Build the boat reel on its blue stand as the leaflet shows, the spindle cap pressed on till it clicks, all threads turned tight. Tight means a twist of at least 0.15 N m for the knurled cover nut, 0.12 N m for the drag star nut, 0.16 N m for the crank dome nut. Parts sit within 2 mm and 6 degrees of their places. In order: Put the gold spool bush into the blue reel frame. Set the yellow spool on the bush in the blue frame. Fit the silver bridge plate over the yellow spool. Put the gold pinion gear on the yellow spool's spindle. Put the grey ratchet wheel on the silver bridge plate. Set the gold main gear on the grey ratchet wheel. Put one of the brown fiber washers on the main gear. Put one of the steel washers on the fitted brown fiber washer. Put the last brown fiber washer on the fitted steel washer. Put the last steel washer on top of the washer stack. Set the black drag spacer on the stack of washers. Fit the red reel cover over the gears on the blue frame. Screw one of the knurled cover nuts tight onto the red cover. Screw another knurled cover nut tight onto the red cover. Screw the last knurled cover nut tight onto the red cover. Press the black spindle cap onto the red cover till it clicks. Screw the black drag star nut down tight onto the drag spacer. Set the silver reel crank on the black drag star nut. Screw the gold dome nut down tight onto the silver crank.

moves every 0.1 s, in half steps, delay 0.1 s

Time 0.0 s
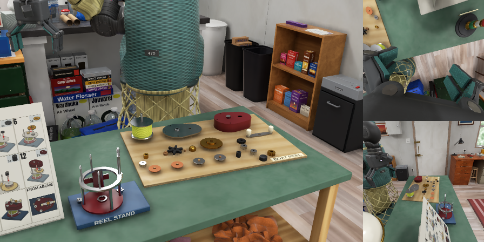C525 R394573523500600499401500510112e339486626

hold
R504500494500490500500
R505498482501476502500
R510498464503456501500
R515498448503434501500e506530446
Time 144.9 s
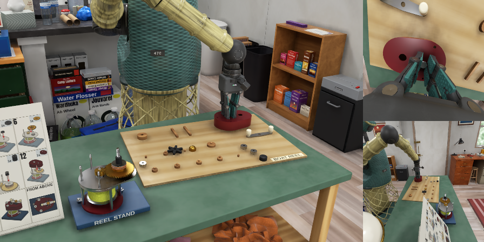C525 R549640572500600499405500467015e449514558

R484412481e446466508
R469412464502498499500e432468506
R456422445e423476501
R449436435500498500500e422486499
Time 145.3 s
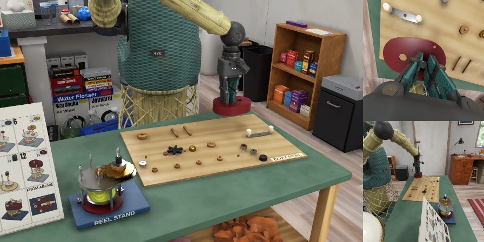C525 R544621566501600500406500467015e435507559

R443450427e422492499
R441456422e424496498
R438462421500498500500e427500499
R436468422e431504499
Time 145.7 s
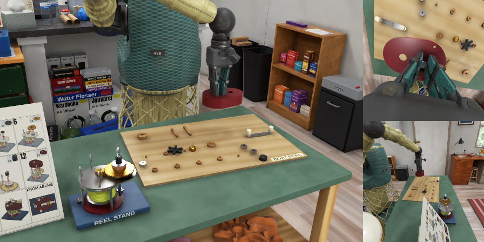C525 R532611550501600500406501466015e418507559

R438472421499498503500e436508500
R437472419499498503500e440510500
R437476419e441510501
R435478418500498500500e444510502
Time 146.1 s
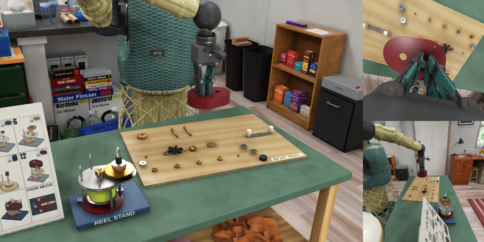C525 R519605535500600500407500464014e408508559

R435478418e448512502
R436478417e453512503
R437478419498498501500e457512503
R437478419e461512503
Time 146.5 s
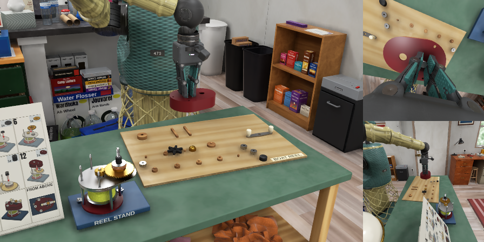C525 R505601517500600500407500464014e396511559

R435476418498498501500e465514501
R436476417e470514501
R436478417e473514499
R437478419498498501500e479514499
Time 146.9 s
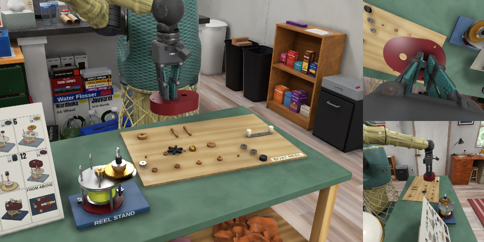C525 R489595498500600500407500462014e387515559

R436478420e483514497
R435480418500498500500e488516497
R436482417500498500500e493518494
R436486417e498520490
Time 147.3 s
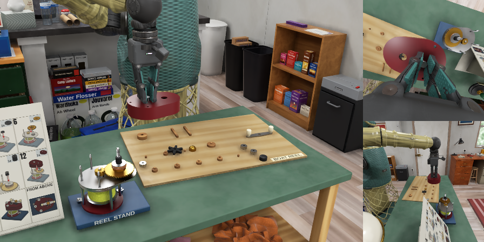C525 R476591482500600500408500461014e384518559

R436490417498498501500e501520488
R436496417e505524487
R436510417498498501500e508534483
R440524420
